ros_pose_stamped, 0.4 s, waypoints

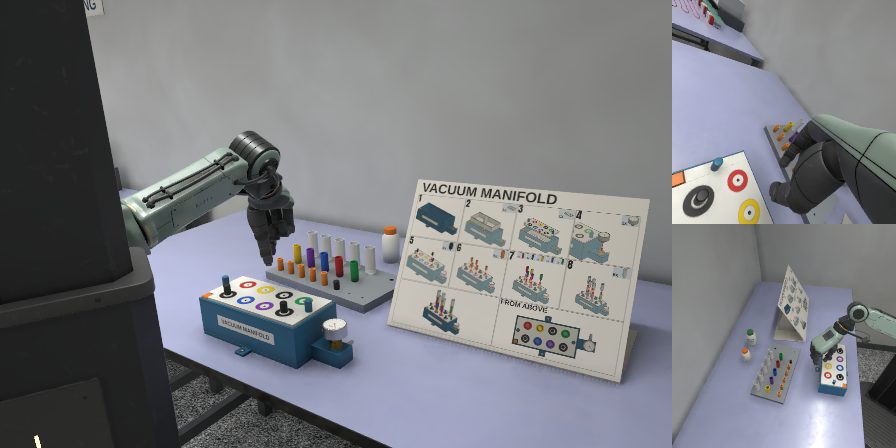R 332 -381 148, 6 -3 -100, 89 -45 7, 13, tips 20 33 148, 21 79 150, 8 52 89, -13 48 79. Base. Camera -722 -107 545, 88 -35 -31, -39 -92 -6
pose: {position: {x: 0.3319, y: -0.3808, z: 0.1483}, orientation: {x: 0.852, y: 0.522, z: 0.018, w: 0.027}}
gripper: {position: 0.0134}
thumb: {thumb_x: 0.0197, thumb_y: 0.0332, thumb_z: 0.1481}
index: {index_x: 0.0208, index_y: 0.0790, index_z: 0.1499}
middle: {middle_x: 0.0082, middle_y: 0.0524, middle_z: 0.0891}
ring: {ring_x: -0.0133, ring_y: 0.0480, ring_z: 0.0793}
base: {forward: 0.0000, left: 0.0000, turn_left: 0.000}

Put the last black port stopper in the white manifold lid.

pose: {position: {x: 0.3407, y: -0.4261, z: 0.1411}, orientation: {x: 0.947, y: 0.321, z: 0.009, w: 0.033}}
thumb: {thumb_x: 0.0198, thumb_y: 0.0331, thumb_z: 0.1481}
index: {index_x: 0.0207, index_y: 0.0789, index_z: 0.1498}
middle: {middle_x: 0.0082, middle_y: 0.0525, middle_z: 0.0887}
ring: {ring_x: -0.0133, ring_y: 0.0480, ring_z: 0.0787}
base: {forward: 0.0001, left: 0.0000, turn_left: 0.000}
